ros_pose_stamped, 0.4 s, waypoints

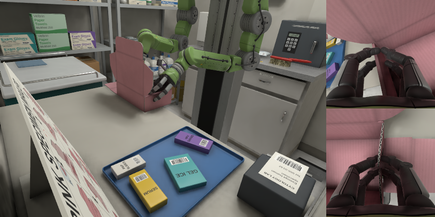R 479 -110 905, 42 7 -90, 5 -100 -5, 0, tips 19 -7 146, 18 6 144, -18 7 145, -18 -5 145. L 502 103 942, 84 3 -55, -23 -89 -40, 0, tips 18 7 144, 18 -8 140, -18 -10 146, -18 18 145. Base. Camera 968 709 1279, -59 -67 -46, -77 64 5
right_pose: {position: {x: 0.4787, y: -0.1095, z: 0.9046}, orientation: {x: -0.975, y: -0.020, z: -0.217, w: 0.031}}
right_gripper: {position: 0.0000}
right_thumb: {thumb_x: 0.0191, thumb_y: -0.0065, thumb_z: 0.1456}
right_index: {index_x: 0.0184, index_y: 0.0056, index_z: 0.1443}
right_middle: {middle_x: -0.0184, middle_y: 0.0067, middle_z: 0.1450}
right_ring: {ring_x: -0.0184, ring_y: -0.0055, ring_z: 0.1453}
left_pose: {position: {x: 0.5017, y: 0.1031, z: 0.9421}, orientation: {x: -0.857, y: 0.200, z: -0.459, w: 0.125}}
left_gripper: {position: 0.0000}
left_thumb: {thumb_x: 0.0184, thumb_y: 0.0072, thumb_z: 0.1442}
left_index: {index_x: 0.0184, index_y: -0.0079, index_z: 0.1403}
left_middle: {middle_x: -0.0184, middle_y: -0.0095, middle_z: 0.1464}
left_ring: {ring_x: -0.0184, ring_y: 0.0178, ring_z: 0.1447}
base: {forward: 0.0000, left: 0.0000, turn_left: 0.000}

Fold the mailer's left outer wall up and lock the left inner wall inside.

right_pose: {position: {x: 0.4756, y: -0.1103, z: 0.8878}, orientation: {x: -0.978, y: -0.018, z: -0.204, w: 0.031}}
right_thumb: {thumb_x: 0.0183, thumb_y: 0.0165, thumb_z: 0.1318}
right_index: {index_x: 0.0184, index_y: -0.0264, index_z: 0.1243}
right_middle: {middle_x: -0.0184, middle_y: -0.0260, middle_z: 0.1244}
right_ring: {ring_x: -0.0184, ring_y: 0.0275, ring_z: 0.1236}
left_pose: {position: {x: 0.5012, y: 0.1055, z: 0.9223}, orientation: {x: -0.867, y: 0.198, z: -0.441, w: 0.119}}
left_thumb: {thumb_x: 0.0184, thumb_y: -0.0117, thumb_z: 0.1335}
left_index: {index_x: 0.0184, index_y: 0.0142, index_z: 0.1298}
left_middle: {middle_x: -0.0184, middle_y: 0.0230, middle_z: 0.1261}
left_ring: {ring_x: -0.0184, ring_y: -0.0068, ring_z: 0.1325}
